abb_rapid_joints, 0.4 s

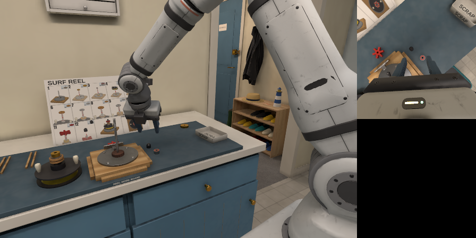R joints -24 24 108 -42 42 -84, 598 130 118, 38 -33 -87, -66 -76 0, 53. Torso joints 521. Camera -42 404 381, 80 -50 -31, -53 -85 -1
MoveAbsJ [-24.1,24.0,108.1,-42.2,42.4,-84.4], vmax, fine, tool0;
g_MoveTo 52.7;
Set_torso [521.3];

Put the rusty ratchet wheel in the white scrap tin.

MoveAbsJ [-29.9,22.4,96.5,-34.8,55.8,-90.5], vmax, fine, tool0;
g_MoveTo 52.6;
